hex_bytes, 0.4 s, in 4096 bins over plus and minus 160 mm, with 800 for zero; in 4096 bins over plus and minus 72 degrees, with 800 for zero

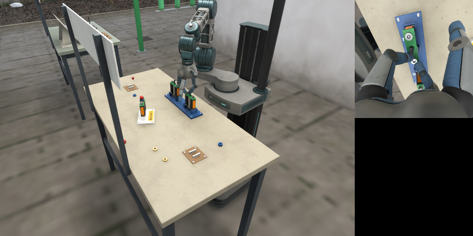R 42 607 1114, 0 100 0, -91 0 42, 10, tips 0 -14 157, 100 0 155, 0 15 157, -99 0 155. Base. Camera 732, -1 58 81, 100 2 0

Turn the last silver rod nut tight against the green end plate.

8008008008027FF511E2080079781C8198007F280088C82F7E28007F0800800800
